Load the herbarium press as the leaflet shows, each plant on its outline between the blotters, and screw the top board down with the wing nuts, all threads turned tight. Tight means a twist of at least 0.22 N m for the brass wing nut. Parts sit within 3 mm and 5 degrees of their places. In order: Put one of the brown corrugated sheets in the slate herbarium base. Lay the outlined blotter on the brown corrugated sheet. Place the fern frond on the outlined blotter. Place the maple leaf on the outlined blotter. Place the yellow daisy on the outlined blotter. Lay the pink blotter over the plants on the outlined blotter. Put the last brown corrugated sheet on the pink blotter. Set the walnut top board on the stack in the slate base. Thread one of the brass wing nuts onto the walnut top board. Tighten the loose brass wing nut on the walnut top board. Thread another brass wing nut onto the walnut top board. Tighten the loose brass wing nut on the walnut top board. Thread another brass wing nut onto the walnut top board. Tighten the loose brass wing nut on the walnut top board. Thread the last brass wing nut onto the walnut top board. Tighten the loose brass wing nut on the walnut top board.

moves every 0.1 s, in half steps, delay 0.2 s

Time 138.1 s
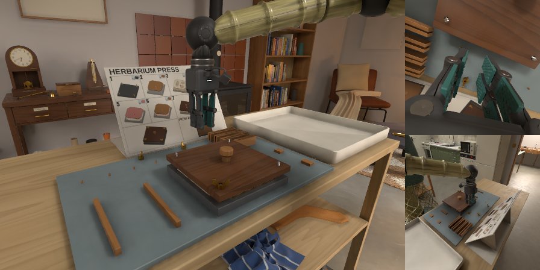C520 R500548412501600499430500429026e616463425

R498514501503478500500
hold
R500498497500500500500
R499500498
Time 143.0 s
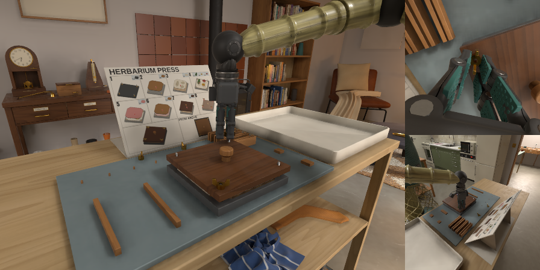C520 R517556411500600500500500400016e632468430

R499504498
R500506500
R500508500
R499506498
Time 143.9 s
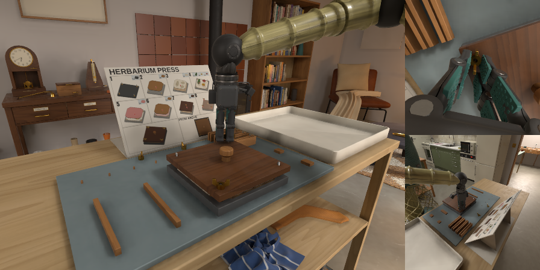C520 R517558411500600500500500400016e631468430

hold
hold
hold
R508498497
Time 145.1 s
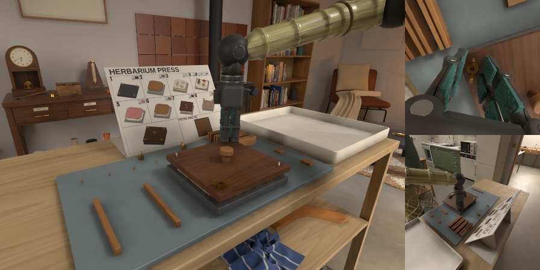C520 R520558411500600500501500400028e635469431

R500500500500522500500
R500500500500536500500
R500500500501562502500
R499500498503588500500e500500500
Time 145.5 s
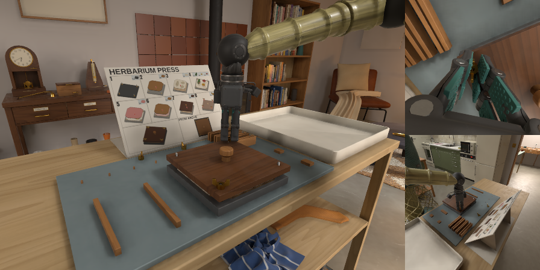C520 R521558411500600500489500401012e635468431

R499500498502600499500
R500500500500602500500
R500500500500600500500
R500500500500600500500
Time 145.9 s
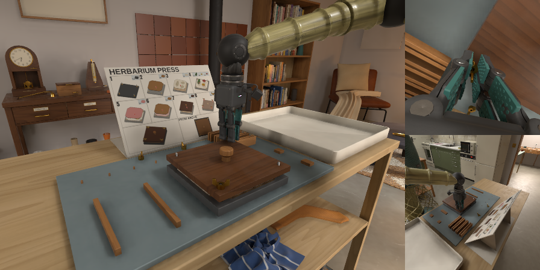C520 R521558411500600500430500429011e635468430

R500500500501600502500
R499500498501600502500e500498500
R500500500501602502500
R500500500500600500500
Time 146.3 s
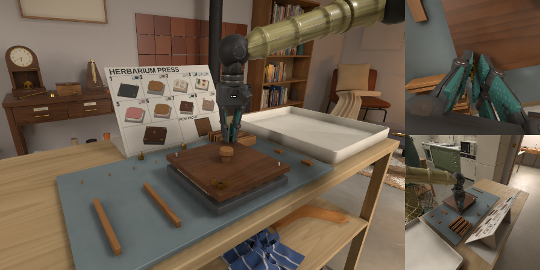C520 R521558411500600500400500498011e634466430

R500500500502600499500
R499500498503600500500
R499500498501600502500e500500500
R500500500501602502500
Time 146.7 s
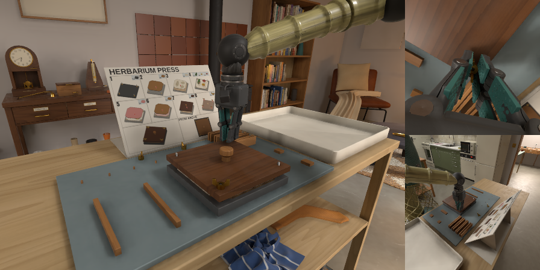C520 R521558411500600500427500568011e634465430

R500500500502602499500
R500500500502600499500
R499500498501600502500
R499500498503600500500
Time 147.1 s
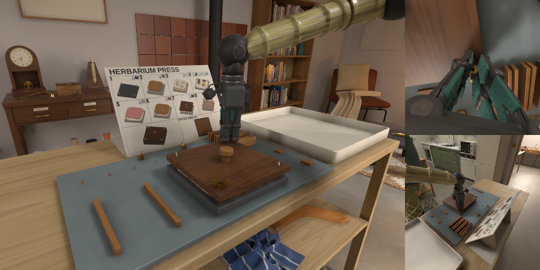C520 R521558411500600500496500600011e633464430

R500500500502596499500
R500500500500570500500e500500500
R500500500501546502500
R500500500501536502500
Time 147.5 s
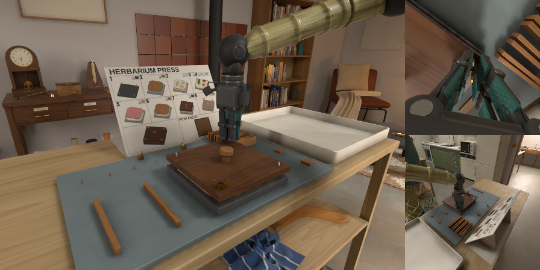C520 R521558411500600500563500578011e633461429

R499500498502534499500
R499500498502532499500
R499500498500534500500
R500500500500556500500
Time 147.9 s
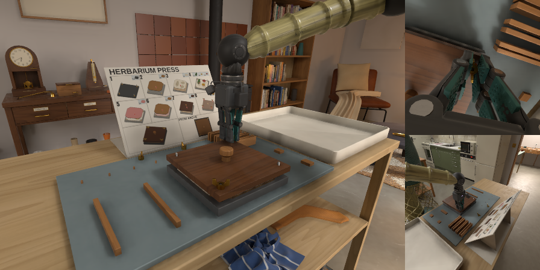C520 R521558411500600500582499557011e633461429

R500500500501584502500
R500500500501596502500e499494498
R500500500500600500500
R499500498501602502500
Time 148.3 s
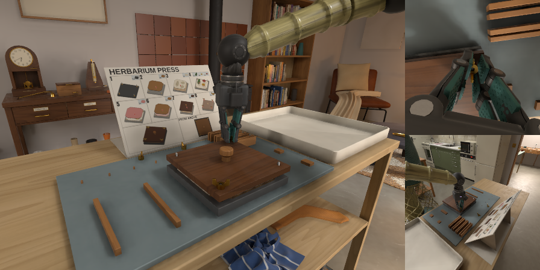C520 R521558411500600500599500510011e632459428

R499500498503600500500
R499500498502600499500e495492496
R500500500502602499500
R500500500500582500500
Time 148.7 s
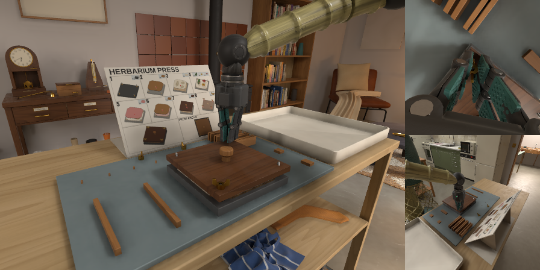C520 R521558411500600500578500438011e631457428

R500500500500540500500
R499500498502510499500
hold
hold
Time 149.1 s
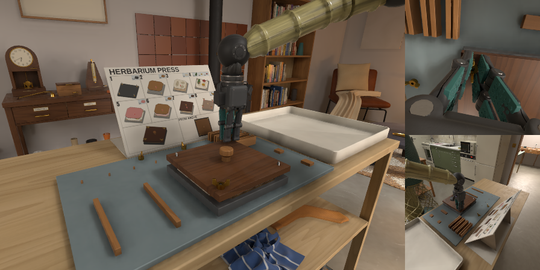C520 R521558411500600500542500409011e631456427

R500500500500492500531
R500500500500478500500
R500500500500446500500
R499500498500414500500
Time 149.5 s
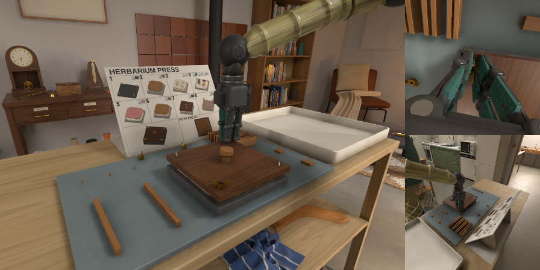C520 R521558411500600500546500411016e631455427

R500498497500400500500e506516505
R500498497500398500500
R500500500500398500500
R499500498500398500500
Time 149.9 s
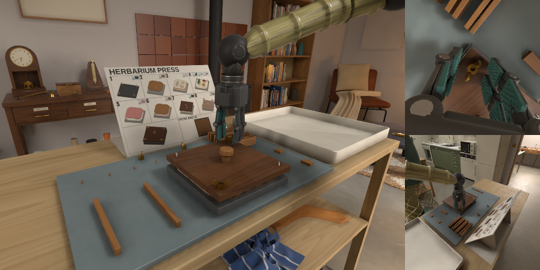C520 R521558411500600500590500457042e632458428

R499500498500400500500
R502498499500398500500
R502498499500396500500e505512504
R499498498500398500500
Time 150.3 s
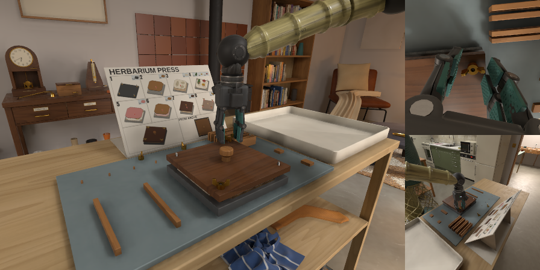C520 R520558411500600500594500533042e632460428

R499500498499398498500
R500500500499398498500
R500498500500398500500e505514504
R500498500500398500500
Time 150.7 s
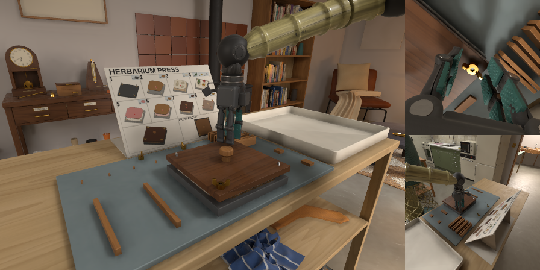C520 R521558411501600500543500590042e633462429

R500500497500398500500
R499500496500398500500
R500500497499398498500
R500498500499398498500
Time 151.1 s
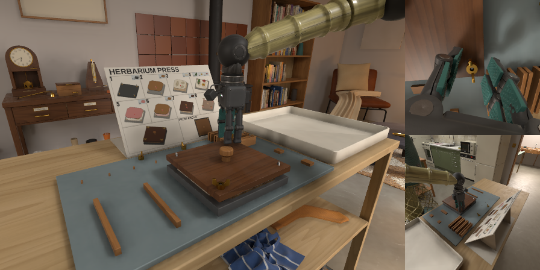C520 R520558411500600501466499594042e634464430

R500498500500398500500e505512504
R500500500500398500500
R499500498500400500500
R499500498499402498500
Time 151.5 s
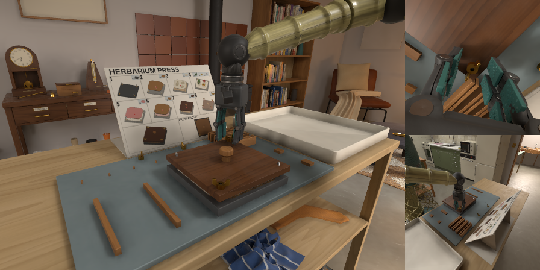C520 R521558411500600501410500543042e634465430

R500498497499402498500
R502498499500402500500
R500498500500402500500e504510502
R499498498500404500500
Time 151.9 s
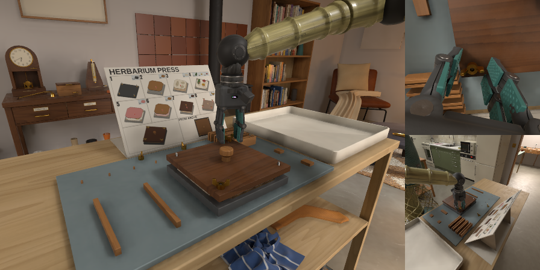C520 R521558411500600500405500469042e634466430

R499500498500404500500
R502500499499404498500
R502500499499402498500
R499500498500412500500
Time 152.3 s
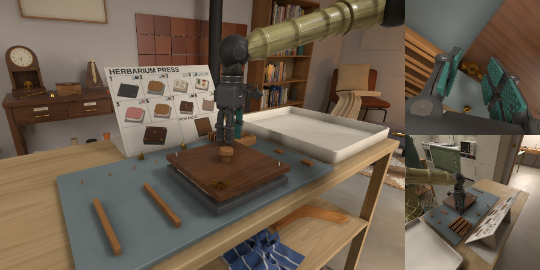C520 R520558411500600500452500413042e635468431

R499498498500448500500
R499498498500484500500
hold
hold
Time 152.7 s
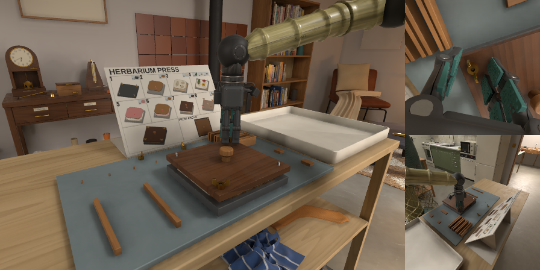C520 R521558411500600500501500400042e635468431

R502500499500504500472
R502500499500510500500e504508502
R499498498500520500500
R499498498500536500500
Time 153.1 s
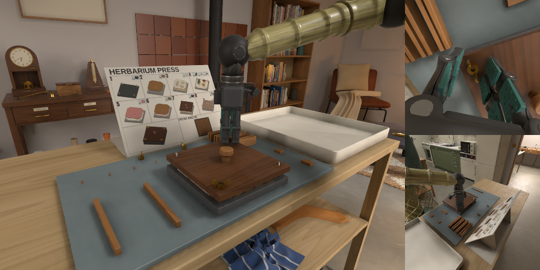C520 R521558411500600500499500400028e635468431

R499498498501564502500
R500498500501588502500
R500498500500598500500
R499498498500602500500
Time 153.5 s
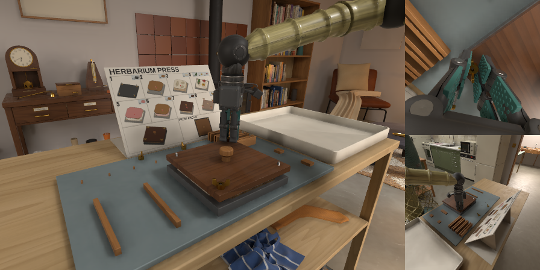C520 R521558411500600500462500408015e635469431

R499500498502602499500e497498500
R500500497500600500500
R500498497500600500500
R500498500500600500500
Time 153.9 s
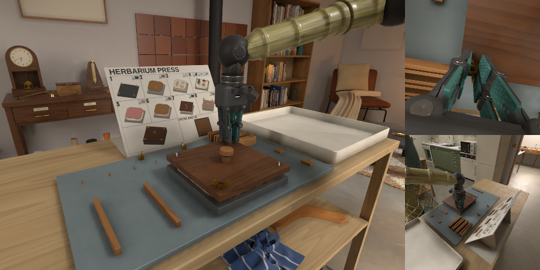C520 R520558411500600500408500461015e634467430

R500498500501602502500
R499498498501600502500
R499498498500602500500e500500500
R499498498500602500500
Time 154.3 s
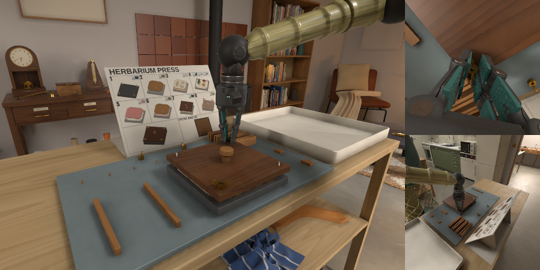C520 R521558411500600500407500536015e634466430

R500500500501600502500
R500500500503600500500
R499500498500600500500
R499498498500602500500
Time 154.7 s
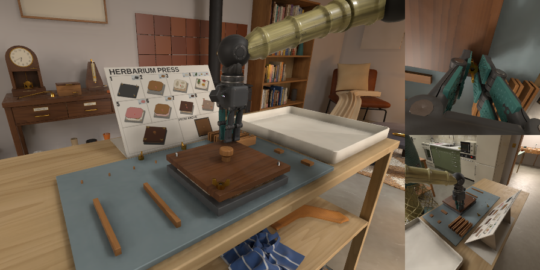C520 R521558411500600500459500591015e634465430

R500498500500602500500
R500498500500600500500e499496498
R502498499503600500500
R500498497503602500500
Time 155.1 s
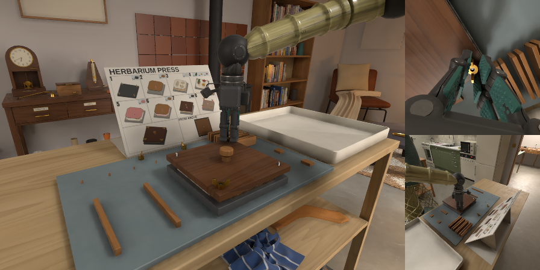C520 R520558411500600500534500594015e633462429

R499498498500600500500
R499498498500602500500
R500498500501602502500e499494498
R499498498501602502500
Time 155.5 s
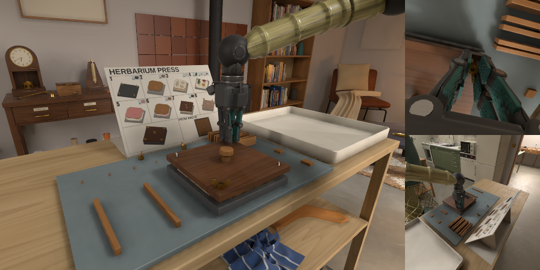C520 R521558411500600500590500544015e632460429

R499500498500600500500
R499500498500600500500
R499498498500600500500e499494498
R500498500502600499500
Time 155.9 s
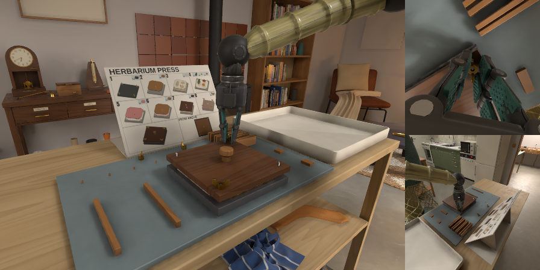C520 R521558411500600500595500468015e632458428

R500500500502602499500
R499500498501574502500
R499498498501532502500
hold
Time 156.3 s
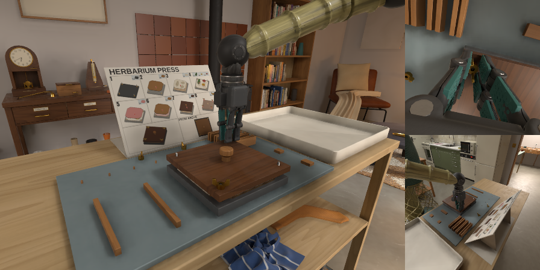C520 R520558411500600500548500412015e631456427

hold
R500500500500458500527
R500500500500416500500e506516505
R502500499499400498500
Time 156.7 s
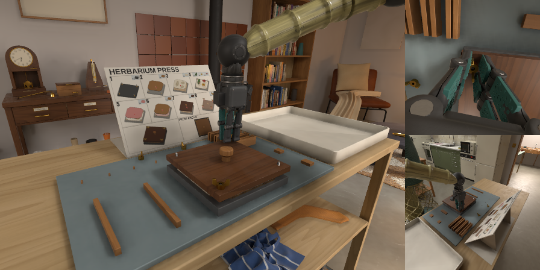C520 R520558411500600500545500411014e631455427

R502498499499400498500
R499498498500400500500
R499498498500402500500
R500500497500402500500
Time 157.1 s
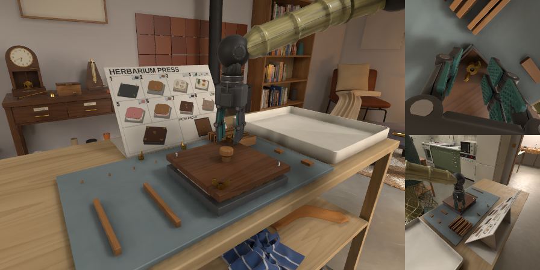C520 R521558411500600500594500466042e632458428

R499500498500400500500e506516505
R500500500500402500500
R500498500500402500500
R502500499499402498500
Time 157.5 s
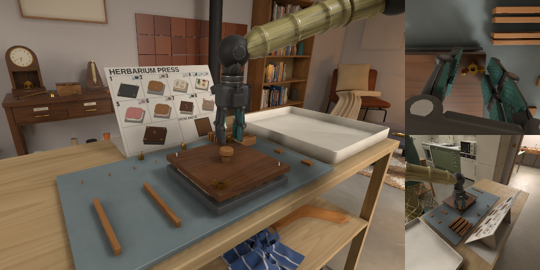C520 R520558411500600500592500540042e632460429

R500498497499400498500
R499498498500402500500
R499498498500400500500
R500500500500400500500e505514504
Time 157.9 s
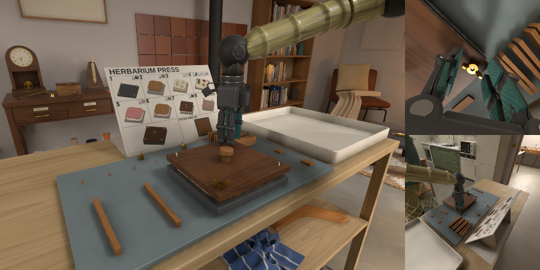C520 R521558411500600500539500592042e633462429

R500500500500402500500
R500500497499400498500
R500498497499402498500
R499498498500402500500
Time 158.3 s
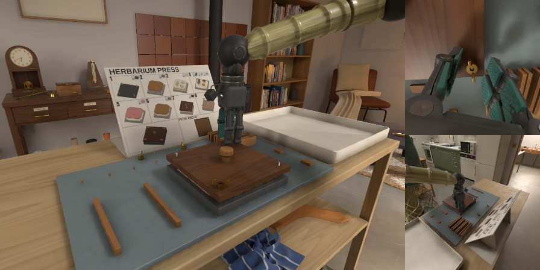C520 R521558411500600501465499594042e634464430

R500500500500402500500
R500500500499400498500e505514504
R499498498499402498500
R500500497500400500500
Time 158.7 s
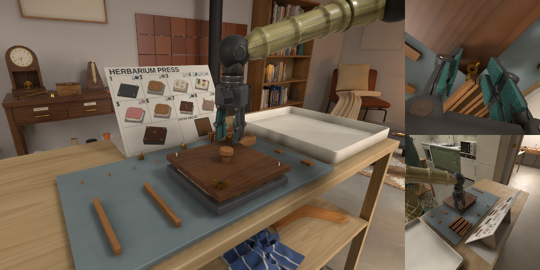C520 R521558411500600501410500544042e634465430

R500498497500400500500
R502498499500402500500
R500498500499402498500
R500500500499402498500
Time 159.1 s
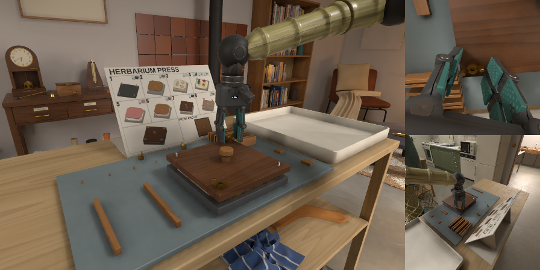C520 R521558411500600501405500469042e634467430

R499500498500402500500e501510502
R500500497500400500500
R500500497500402500500
R499498498500414500500
